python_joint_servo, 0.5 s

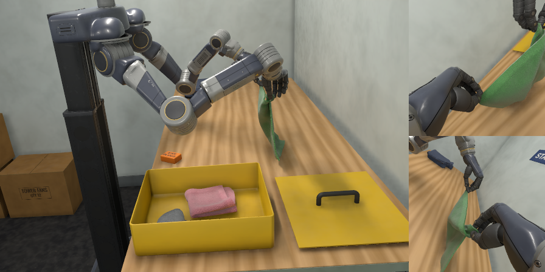R joints 37 63 -49 69 93 -82 -55, 578 -136 266, 9 30 -95, 25 92 31, 0, tips 16 41 123, 20 55 125, 4 52 124, -12 50 122, -28 51 110. L joints 24 45 -46 102 23 -81 18, 570 88 251, 23 -7 -97, -93 29 -24, 0, tips 15 -47 121, 21 -54 125, 4 -52 124, -13 -50 122, -27 -52 109. Torso joints 627. Base. Camera 391 -1381 639, -4 93 -38, 100 1 -8
right.servo_j([0.644, 1.103, -0.849, 1.205, 1.632, -1.431, -0.965])
right.gripper.move(0.000)
right.move_thumb(0.016, 0.041, 0.123)
right.move_index(0.020, 0.055, 0.125)
right.move_middle(0.004, 0.052, 0.124)
right.move_ring(-0.012, 0.050, 0.122)
right.move_little(-0.028, 0.051, 0.110)
left.servo_j([0.426, 0.789, -0.807, 1.789, 0.403, -1.415, 0.318])
left.gripper.move(0.000)
left.move_thumb(0.015, -0.047, 0.121)
left.move_index(0.021, -0.054, 0.125)
left.move_middle(0.004, -0.052, 0.124)
left.move_ring(-0.013, -0.050, 0.122)
left.move_little(-0.027, -0.052, 0.109)
torso.move(0.627)
base.move(0.000, 0.000, 0.000)

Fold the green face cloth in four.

right.servo_j([0.582, 1.214, -0.842, 1.065, 1.757, -1.577, -1.095])
right.move_thumb(0.017, 0.054, 0.118)
right.move_index(0.020, 0.047, 0.122)
right.move_middle(0.004, 0.050, 0.123)
right.move_ring(-0.013, 0.050, 0.121)
left.servo_j([0.408, 0.872, -0.756, 1.809, 0.438, -1.515, 0.352])
left.move_thumb(0.016, -0.053, 0.118)
left.move_index(0.020, -0.047, 0.122)
left.move_middle(0.004, -0.051, 0.123)
left.move_little(-0.027, -0.053, 0.109)
